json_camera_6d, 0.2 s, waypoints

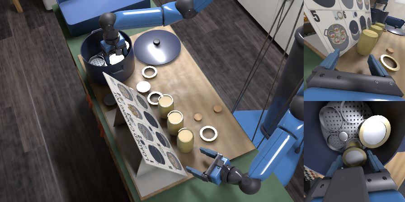R -158 -188 1567, 6 56 82, 85 -47 26, 76. L 171 227 1337, -73 -25 63, 60 -68 42, 87. Base. Camera 1288, -6 -57 -82
{"right": {"position": [-0.158, -0.188, 1.567], "rotation": [-0.529, -0.682, 0.505, 0.846, -0.467, 0.255], "gripper": 0.076}, "left": {"position": [0.171, 0.227, 1.337], "rotation": [-0.323, -0.687, -0.651, 0.596, -0.682, 0.424], "gripper": 0.087}, "base": [0.000, 0.000, 0.000]}

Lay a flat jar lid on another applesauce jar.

{"right": {"position": [-0.158, -0.202, 1.545], "rotation": [-0.536, -0.678, 0.503, 0.842, -0.473, 0.260], "gripper": 0.076}, "left": {"position": [0.176, 0.197, 1.341], "rotation": [-0.302, -0.709, -0.637, 0.677, -0.630, 0.381], "gripper": 0.086}, "base": [0.000, 0.000, 0.000]}
